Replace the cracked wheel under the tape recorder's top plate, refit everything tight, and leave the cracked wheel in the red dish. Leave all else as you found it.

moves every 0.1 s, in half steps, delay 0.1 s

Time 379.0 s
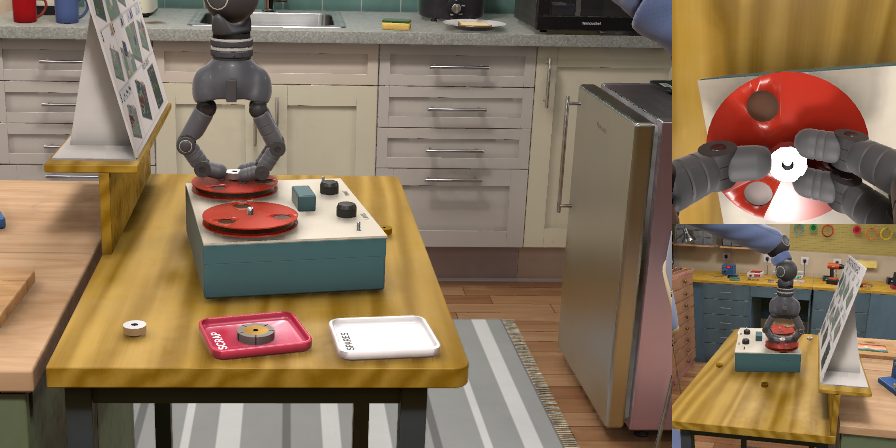C517 R463601642500600500600500497014t500480658i515517660m485517660e545482710

R500498500500604500500
R501498498500602500500e491530515
R503498500500602500500
R503498500500604500500
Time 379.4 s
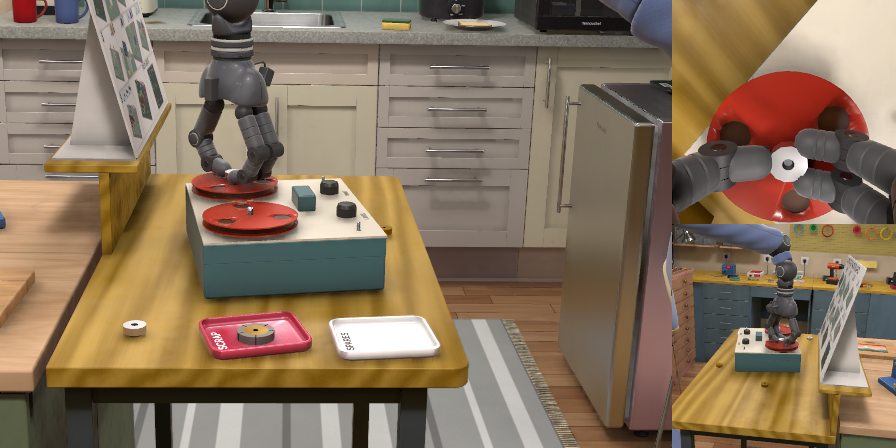C517 R464601643500600500571500430014t500481658i515517660m485518660e544488714

R501498498500604500500e490530510
R501498498501600498500
R502498497501598498500
R502498497500600500500e491526508
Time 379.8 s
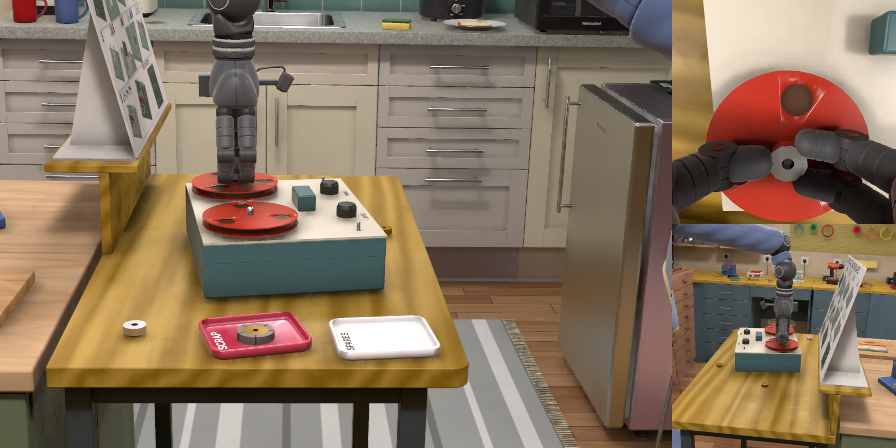C517 R464601643500600500505500400014t500481658i515517660m485517660e542494716

R502498497502600501500
R502498497500596500500
R502498497500594500500e496512505
R502498497500594500500e502488494
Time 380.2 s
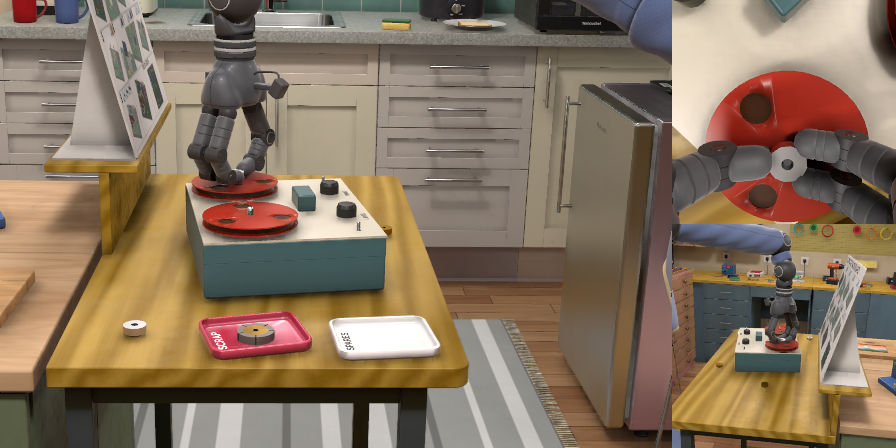C517 R465601643500600500439500421014t500480658i515516660m485517660e541499719

R502498497501596498500
R501498496500598500500e493516502
R501498496500598500500
R501498496502596501500e492522504
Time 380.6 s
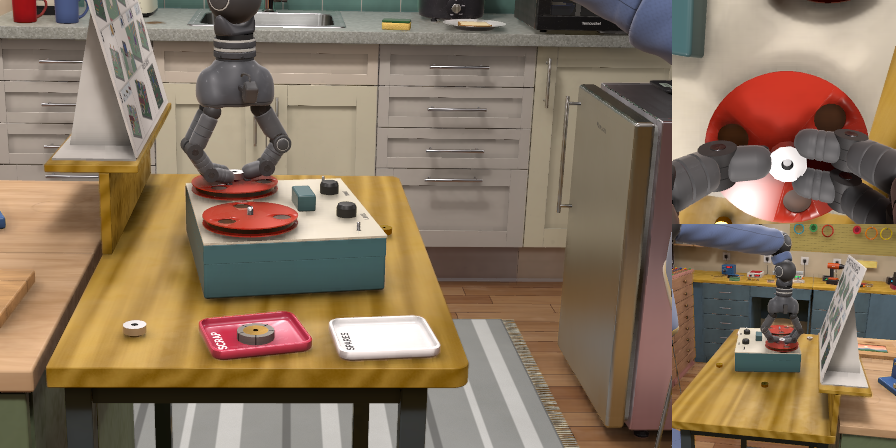C517 R465601642500600500402500479014t500480658i515516660m485517660e541499718

R502498497500566500500
R502496497500528500500
R501498498
hold
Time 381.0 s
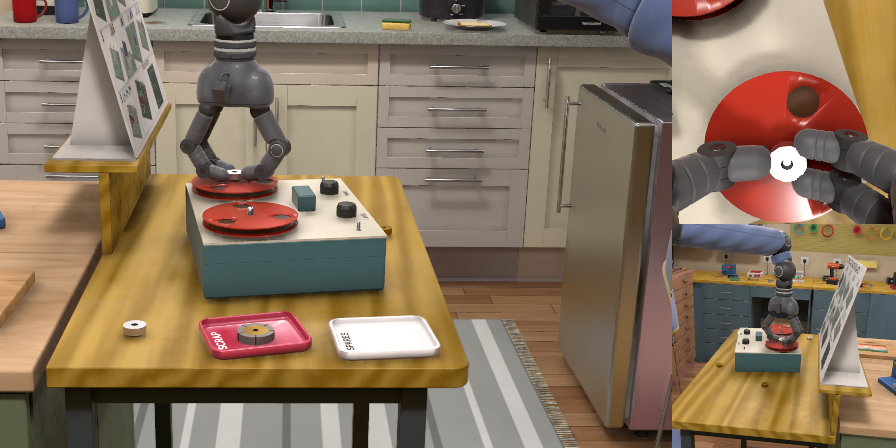C517 R465601642500600500403500526014t500480658i515516660m485517660e540502719

Rt500505498i500495498m500495498
R501498498500498500500t500502499i500498499m500498499e500494497
R502498497500496500500t500499500i500501500m500501500e502486494
R502498497500494500500t500498500i500502500m500502500e502488494
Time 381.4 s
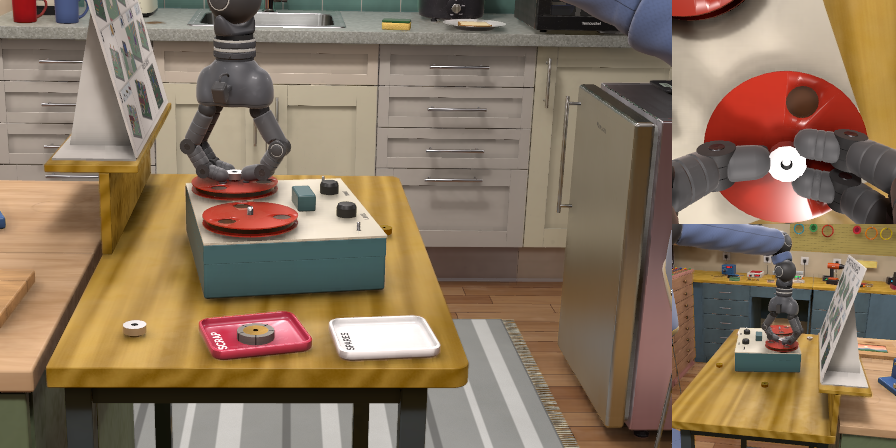C517 R465601642500600500403500525015t500479658i515516660m485517660e540501719

R501498498500490500500t500497500i500503500m500503500
R503498500500462500500t500496500i500504500m500504500
R503496500500426500500t500496500i500506500m500506500
R503496500500406500500t500498500i500506500m500506500e505482494
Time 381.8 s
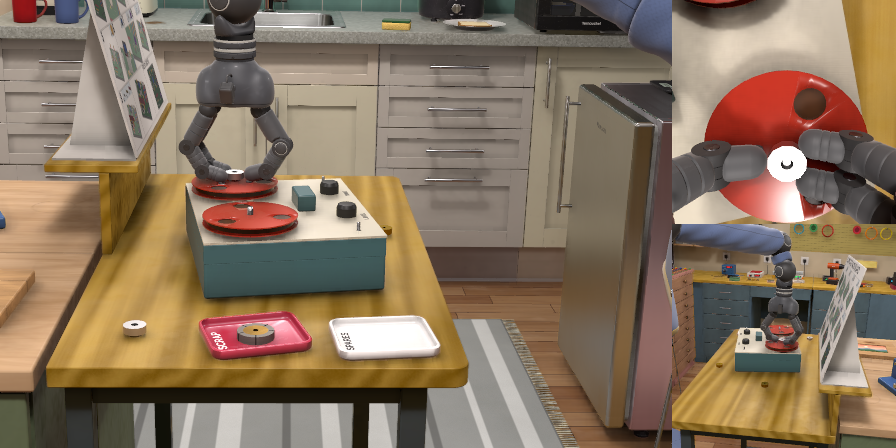C517 R465601642500600500400500505022t500476658i515520660m485521660e541498718

R501496498500400500500i500505500m500503500
R500494500500400500500t500500501i500501500e506476489
R500496500500400500500m500499500
R500496500500402500500e506478489
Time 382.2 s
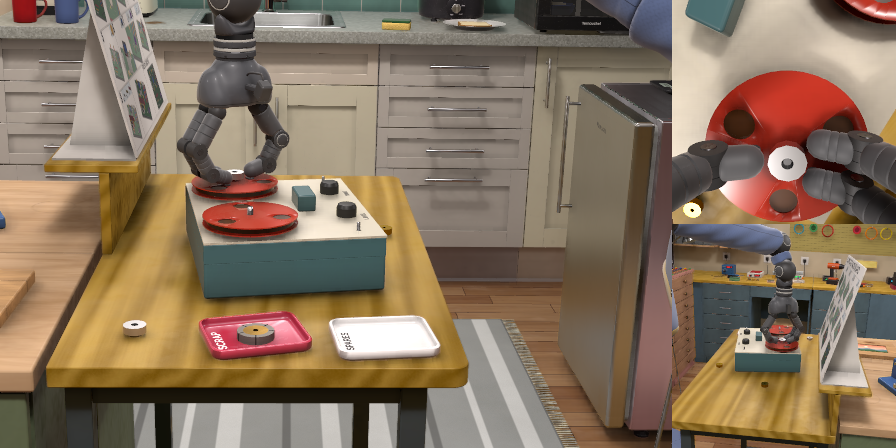C517 R465601643500600500421500438028t500474658i515525660m485525660e542494716

R501498498500402500500
R498496499500400500500e505478486
R498498499500400500500
R500498497500398500500e503476482
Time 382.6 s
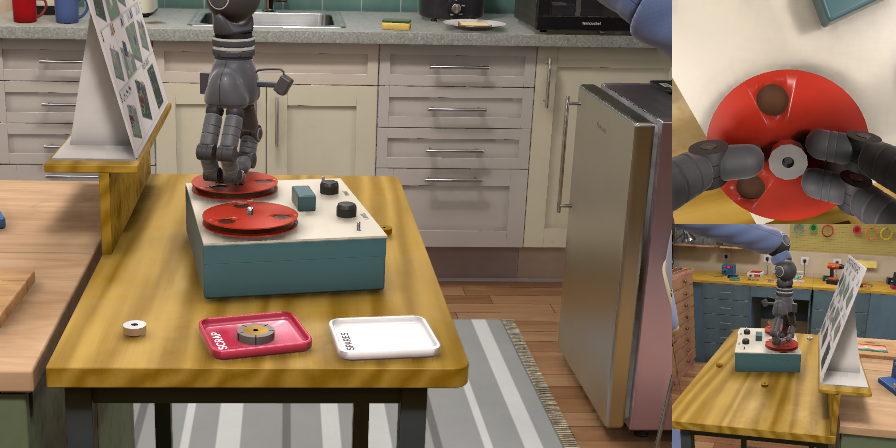C517 R464601643500600500482500402027t500474659i515524660m485524660e544488714

R500496497500396500500
R500496497500396500500e505474481
R500498497500396500500
R499496494500396500500e507472478
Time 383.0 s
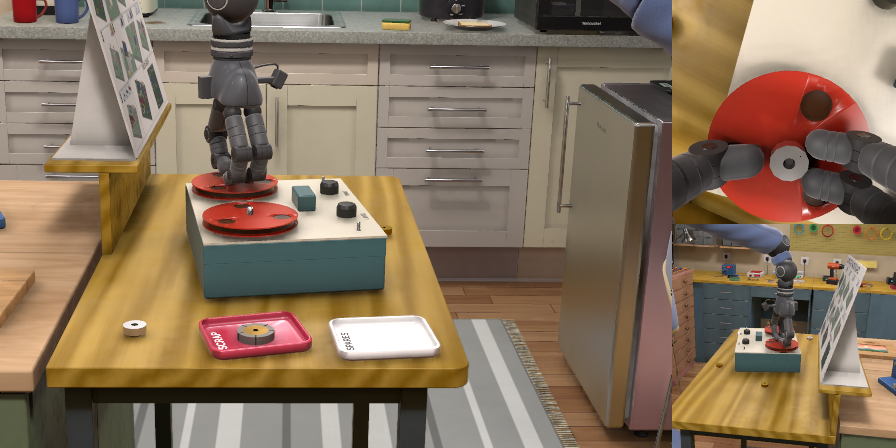C517 R464601643500600500554500416027t500474659i515524660m485524660e545482710

R501498496500396500500
R501496496500396500500e507470475
R501498496500396500500
R501496496499396502500e508470473
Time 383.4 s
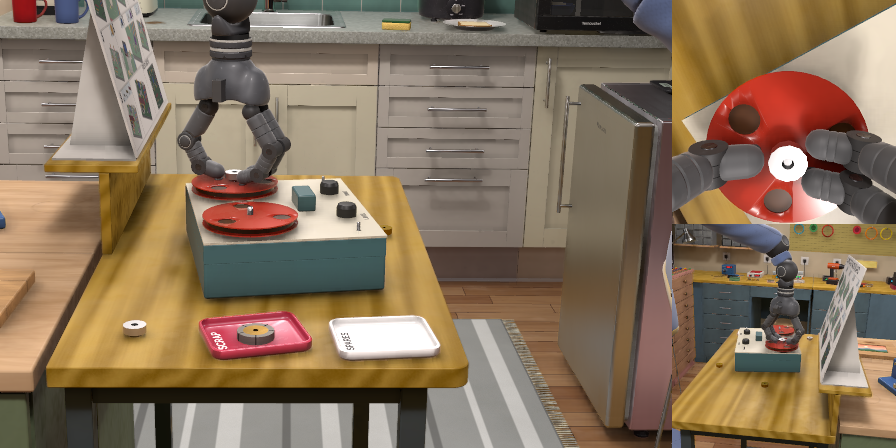C517 R463601642500600500597500476027t500474659i515524660m485524660e547476705

R502498497500398500500
R502496497500396500500
R504496495500394500500e508472470
R504496495499392502500
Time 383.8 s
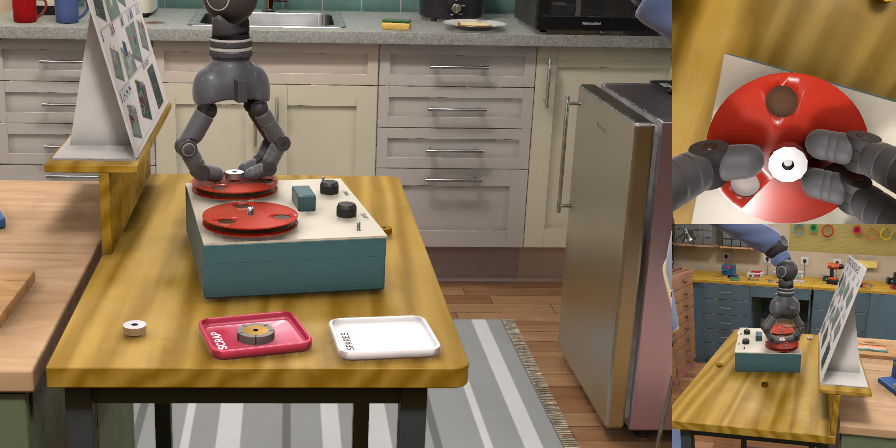C517 R463601642500600500587500549027t500474659i515524660m485524660e549469699

R504496495500390500500e510470465
R504498498500390500500
R504496495500392500500e509470459
R504496498498394499500
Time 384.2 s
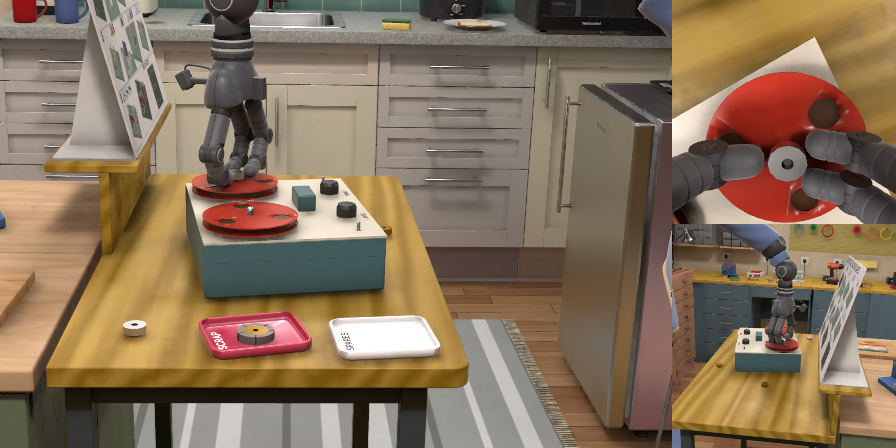C517 R464601642500600500526500596027t500474659i515524660m485524660e552462691

R504498498500396500500
R506500499500398500500
R504498498500400500500e501494486
R503498500500402500500e498504503
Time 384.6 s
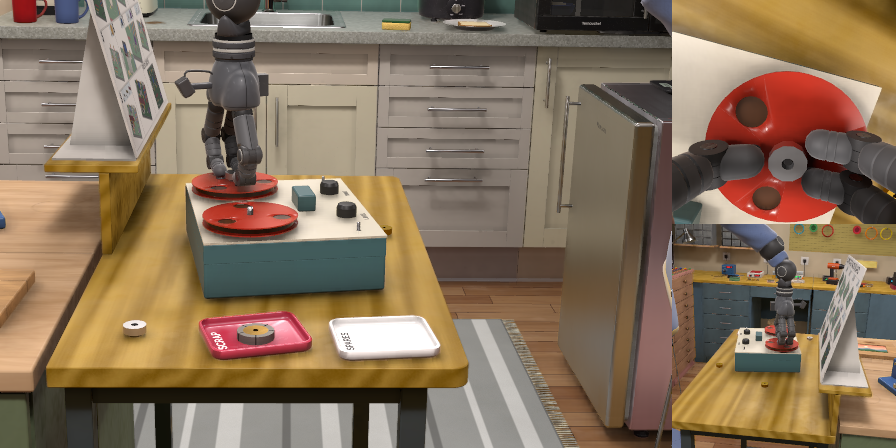C517 R464601642500600500453500588027t500474659i515524660m485524660e554456683

R503498500500430500500
R503498500500468500500
hold
hold
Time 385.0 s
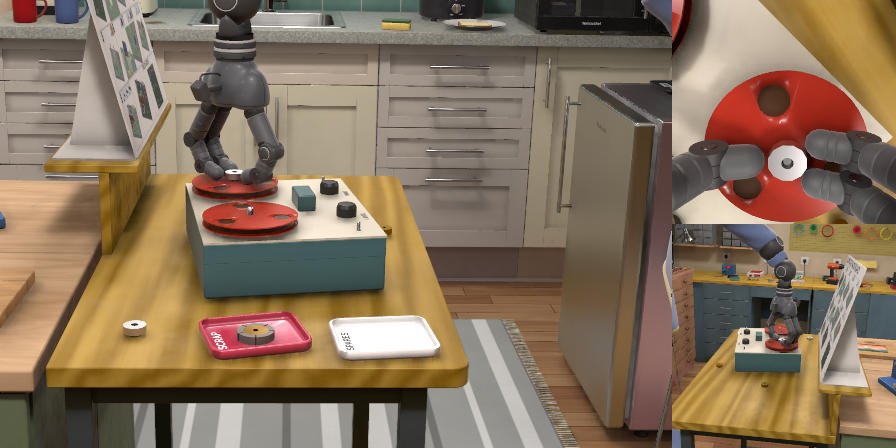C517 R465601642500600500422500562027t500474659i515524660m485524660e555455682

R501498498500504500500t500501500i500499500m500499500e492514517
R501498498500508500500t500505500i500495500m500495500e488520526
R501498498500508500500e488522526
R502498497500508500500t500504500i500495500m500495500e489520521
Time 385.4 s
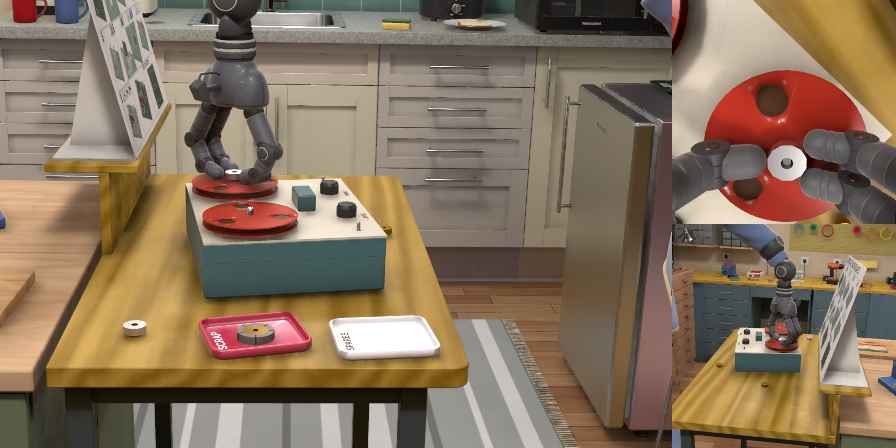C517 R465601642500600500424500565022t500477659i515522660m485522660e554456685

R501498496500508500500t500498499i500495500m500495500e490522520
R501498496500514500500t500499499i500499500m500499500e489522521
R501498496500548500500t500503498i500498499m500498499
R501498496500584500500t500507497i500496497m500496497
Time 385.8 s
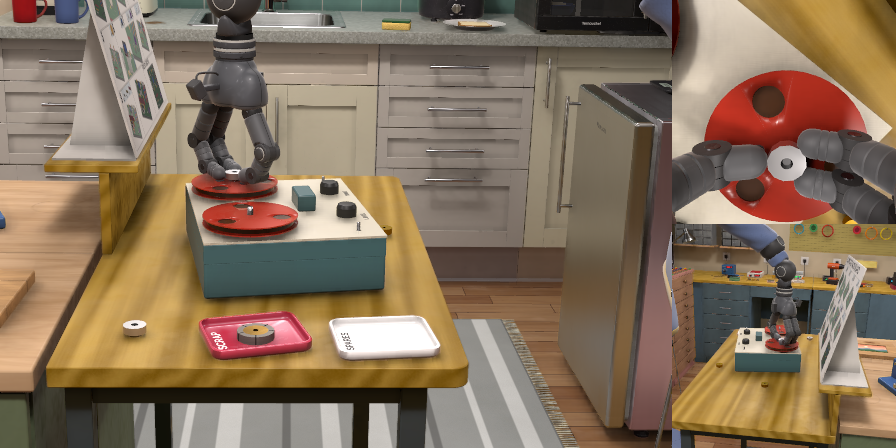C517 R464601642500600500431500572019t500477658i515519660m485519660e553460690

R500498497500604500500t500507497i500495497m500495497
R498496496502608501500t500507498i500494498m500494498
R497496498503608500500
R497496498500608500500m500494498
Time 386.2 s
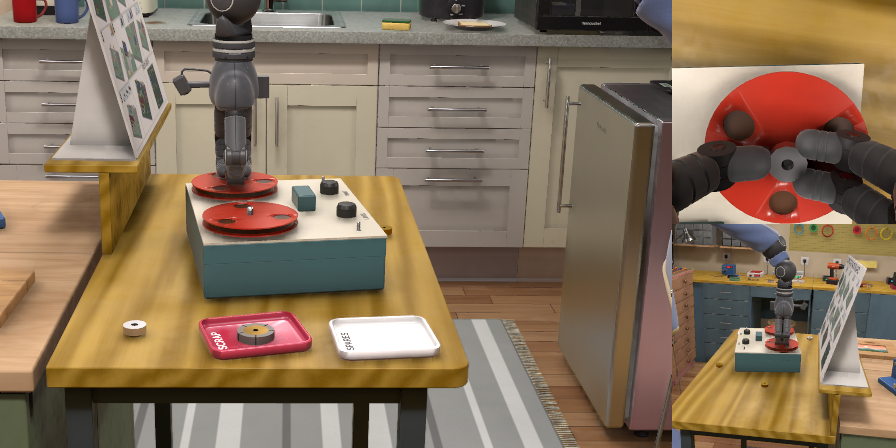C517 R464601641500600500498500600015t500480657i515517659m485518659e550467698

R498498499500608500500t500507497i500494498e485538526
R498498499500606500500m500493497
R498498499501604498500
R498498499500602500500
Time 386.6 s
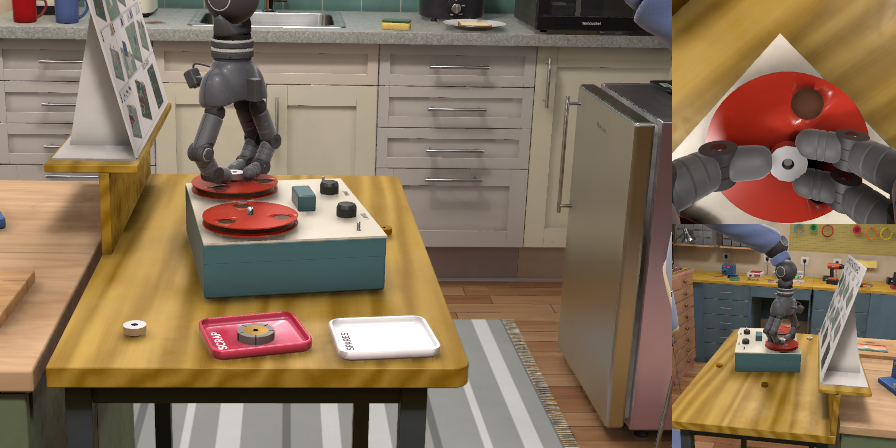C517 R464601642500600500568500573014t500481658i515517660m485517660e548474704

R500498500502602501500e487532520
R500498500502604501500
R500498500501604498500
R502498501500604500500e488534519
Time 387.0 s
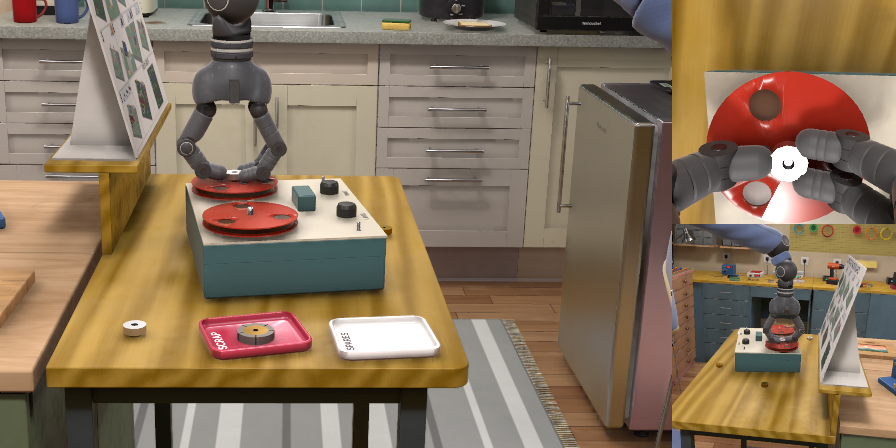C517 R463601642500600500600500507014t500481658i515517660m485517660e546480708

R502498501500604500500
R503498500500604500500
R503498500500602500500e489532514
R503496500500602500500
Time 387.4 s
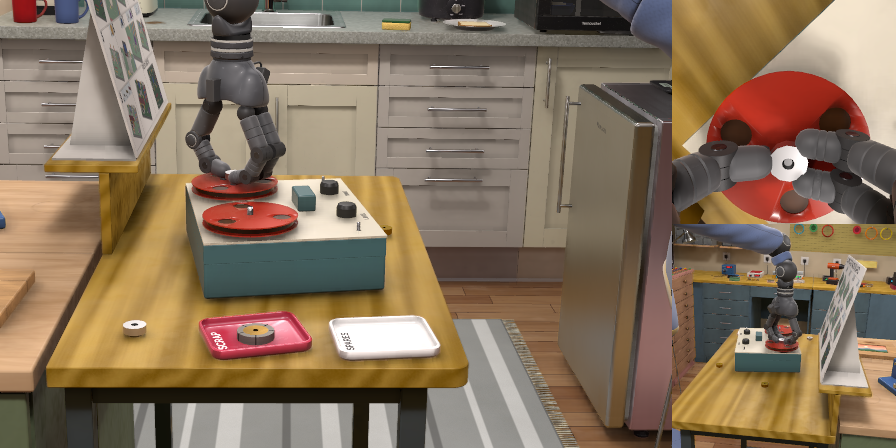C517 R464601643500600500577500437014t500481658i515517660m485517660e544487713

R503496500500604500500
R503498500500602500500e490530510
R504498498500602500500
R502496497500600500500
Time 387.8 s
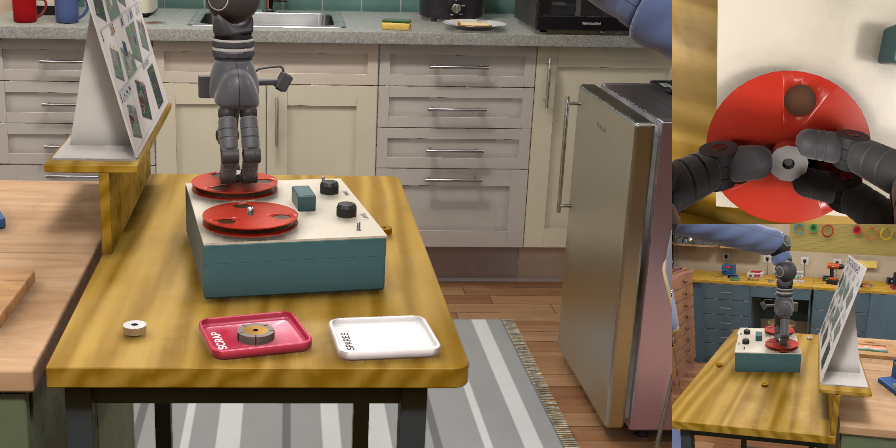C517 R464601643500600500514500401014t500481658i515517660m485517660e543493716

R502496497500600500500e491524505
R502498497501598498500
R502496497501596498500
R502496497500594500500e496510502
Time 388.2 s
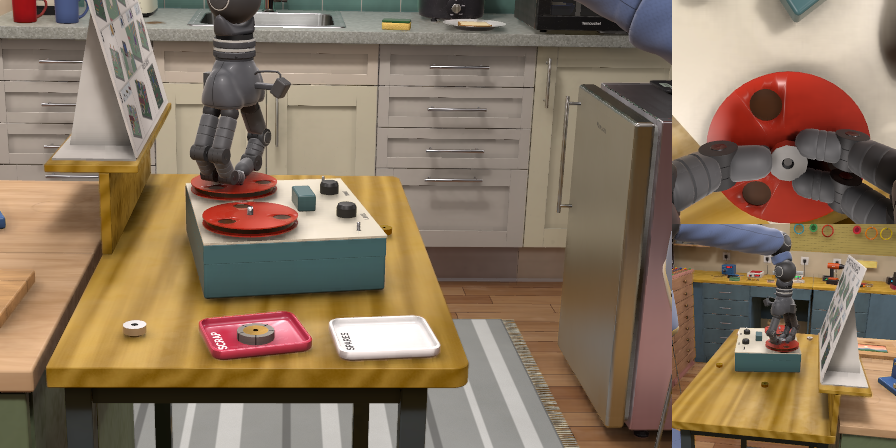C517 R465601643500600500446500416014t500481658i515517660m485517660e541497718

R502498497502592501500e502488494
R504496495502594501500i500494497m500495498
R501496496500598500500e495514504
R501498496500600500500
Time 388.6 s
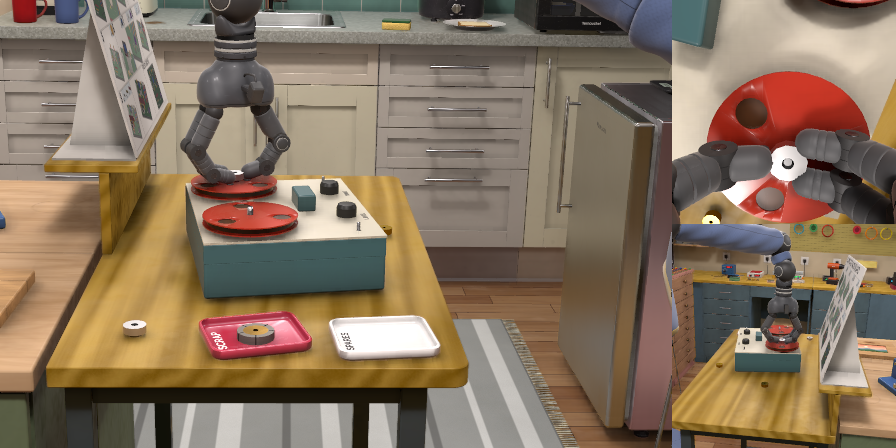C517 R465601642500600500405500469014t500481658i515517660m485517660e541498718

R501496496500596500500
R501496496500566500500e493516502
R501496496500530500500
hold
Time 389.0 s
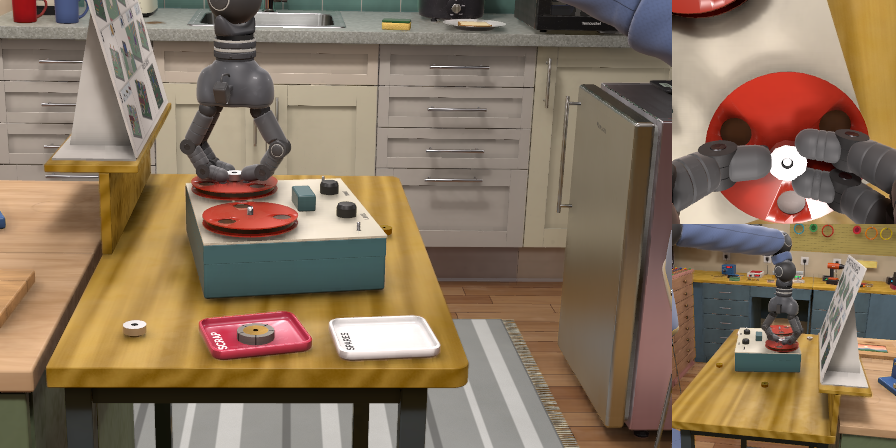C517 R465601642500600500403500525014t500480658i515517660m485517660e540502719

hold
R501496498500496500500t500506496i500495497e501494496
R501496498500492500500t500503498i500498499m500498499e505486496
R501496498500492500500t500499500i500501500m500501500e502490494
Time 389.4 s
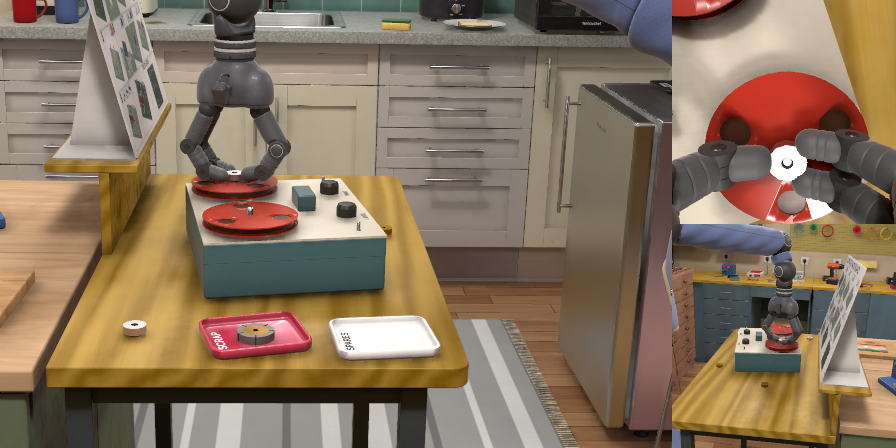C517 R465601642500600500403500525014t500480658i515517660m485517660e540501719

R501496498500486500500t500498500i500502500m500502500e500496497
R501496498500456500500t500497500i500503500m500503500
R503496500500422500500t500496500i500504500m500504500e504486495
R503496500500404500500t500496500i500505500m500506500
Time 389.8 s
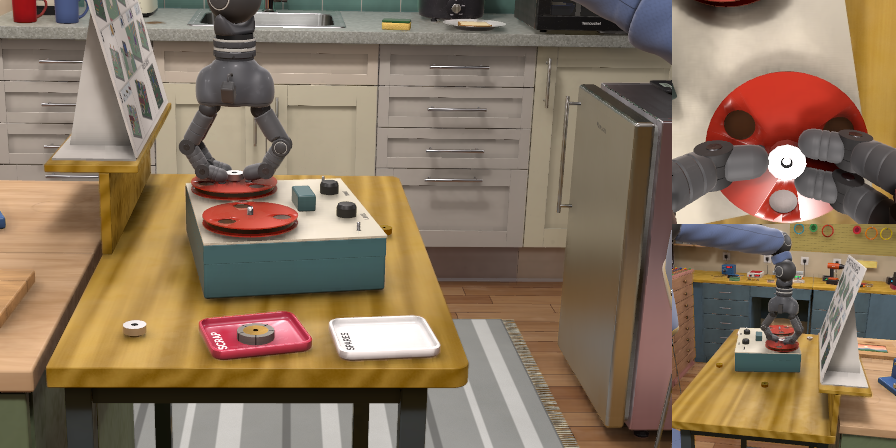C517 R465601642500600500400500502020t500477658i515520660m485519660e541498718

R503496500500400500500m500506500e505480491
R500498500500400500500t500499500m500503500
R500498500500400500500e506478489
R500496500500400500500m500499500
